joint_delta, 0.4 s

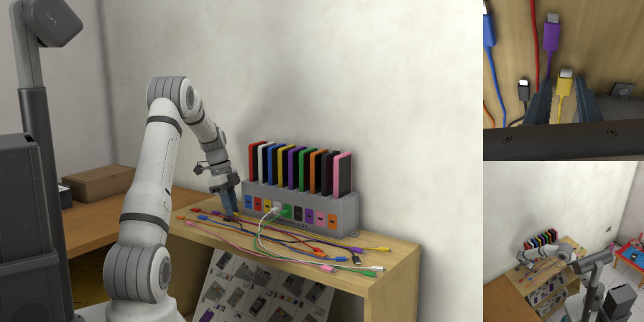R joints -49 33 90 -16 62 -66, 472 392 17, 15 -21 -97, 83 56 0, 26. Torso joints 316. Camera -184 -921 532, 45 86 -24, 88 -47 -4

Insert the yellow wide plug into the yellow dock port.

R500503500500497501474
